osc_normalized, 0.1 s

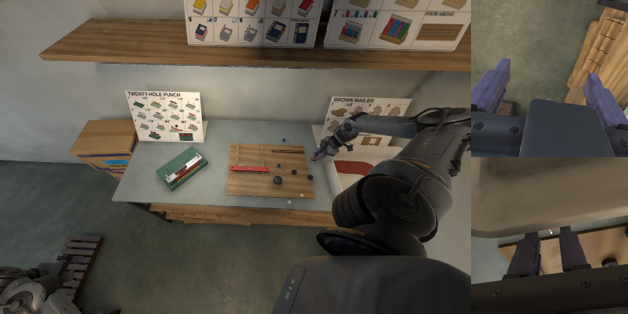R 92 -727 50, 20 12 -97, -52 86 0, 26. L 603 303 151, 0 0 -100, 58 -82 0, 94. Base. Camera 199 -57 811, 30 -44 -85, -82 -57 0

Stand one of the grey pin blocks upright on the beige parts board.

[0.014, 0.003, -0.057, 0.000, 0.000, 0.000, 0.44, 0.000, 0.000, 0.000, 0.000, 0.000, 0.000, -1.00, 0.000, 0.000, 0.000]
